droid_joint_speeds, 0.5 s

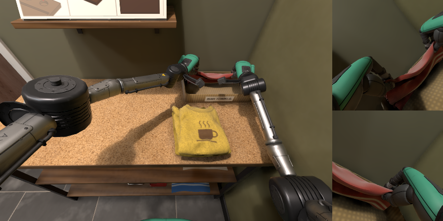R joints 38 17 -5 79 -9 -32 26, 746 -334 879, 64 -15 -76, 74 -16 65, 0, tips 15 37 125, 21 52 126, 4 52 126, -13 47 121, -28 49 110. L joints 90 2 -102 50 -14 -17 108, 744 -139 904, 57 -35 -74, -63 40 -67, 0, tips 18 -37 125, 21 -51 126, 8 -48 126, -13 -47 122, -27 -49 109. Torso joints 210. Base. Head 0 38. Camera 158 0 1257, 68 0 -74, 0 -100 0

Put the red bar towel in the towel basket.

[-0.01, 0.05, -0.03, 0.04, 0.13, -0.16, -0.05, 1.00, 0.000, 0.000, 0.000, 0.000, 0.000, 0.000, 0.000, 0.000, 0.000, 0.000, 0.000, 0.000, 0.000, 0.000, 0.000, 0.10, 0.04, -0.16, 0.14, 0.28, -0.03, -0.10, 1.00, 0.000, 0.000, 0.000, 0.000, 0.000, 0.000, 0.000, 0.000, 0.000, 0.000, 0.000, 0.000, 0.000, 0.000, 0.000, 0.000, 0.000, 0.000, 0.000, 0.00, 0.00]
